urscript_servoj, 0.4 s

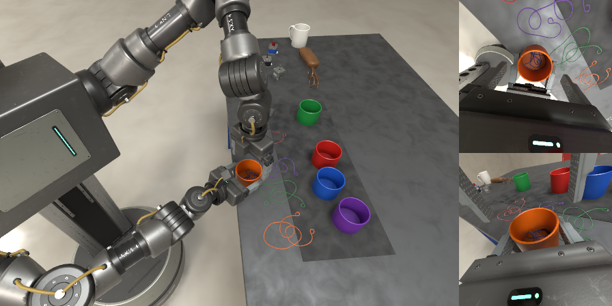R joints 67 -21 -95 68 -6 -10 -109, 438 407 40, 13 96 -25, 99 -13 0, 79. L joints -35 135 26 120 -56 21 53, 438 402 97, 0 0 -100, 99 -14 0, 110. Torso joints 644. Camera 685 32 679, -42 48 -77, 76 65 -1
servoj([1.1702, -0.3578, -1.6632, 1.1788, -0.1069, -0.1813, -1.9055]) # right
rq_move(71) # right
servoj([-0.6155, 2.3545, 0.4540, 2.1014, -0.9796, 0.3656, 0.9221]) # left
rq_move(0) # left
set_torso([0.644])

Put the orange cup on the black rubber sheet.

servoj([1.1701, -0.3583, -1.6634, 1.1774, -0.1072, -0.1805, -1.9056]) # right
rq_move(2) # right
